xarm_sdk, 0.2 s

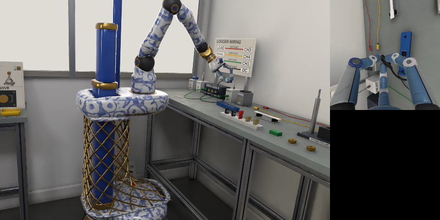R 515 -188 1014, 51 -48 -71, -51 49 -70, 13, tips 0 -19 146, 12 2 144, -12 1 144. Base. Camera -533 -1438 1190, 45 86 -23, 89 -44 7
arm.set_servo_cartesian([514.8, -188.2, 1013.7, -135.4, 0.3, -133.4])
arm.set_gripper_position(77)
arm.move_thumb(0.0, -19.0, 146.4)
arm.move_index(12.5, 1.6, 144.4)
arm.move_middle(-11.7, 1.3, 144.4)
base.move(0.0, 0.0, 0.0)

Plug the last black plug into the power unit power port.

arm.set_servo_cartesian([498.8, -150.8, 1027.1, -136.7, 0.6, -123.6])
arm.set_gripper_position(0)
arm.move_thumb(0.0, -18.9, 146.4)
arm.move_index(-1.5, 0.4, 137.6)
arm.move_middle(2.2, 0.2, 137.7)
